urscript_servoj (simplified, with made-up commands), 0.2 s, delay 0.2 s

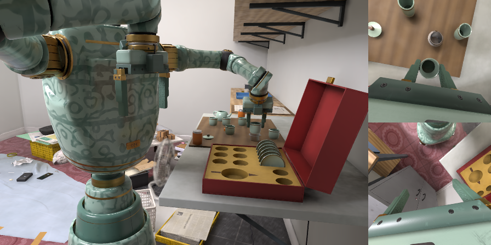R joints 111 43 -82 124 -116 121 -139, 384 -156 260, 0 0 -100, 0 100 0, 110. L joints 101 75 -105 114 117 -123 21, 383 457 105, -18 36 -92, 88 48 2, 46. Torso joints 289. Base. Camera 823 -562 362, -61 76 -23, 78 63 1
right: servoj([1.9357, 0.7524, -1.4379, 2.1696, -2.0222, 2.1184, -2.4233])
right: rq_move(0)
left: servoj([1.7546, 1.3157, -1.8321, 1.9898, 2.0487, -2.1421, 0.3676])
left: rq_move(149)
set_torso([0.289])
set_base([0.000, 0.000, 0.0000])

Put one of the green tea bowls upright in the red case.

right: servoj([1.9367, 0.7532, -1.4367, 2.1699, -2.0213, 2.1186, -2.4238])
left: servoj([1.8165, 1.0259, -1.9252, 2.0553, 2.1815, -2.1189, 0.6959])
left: rq_move(175)
set_base([0.000, 0.000, -0.0002])
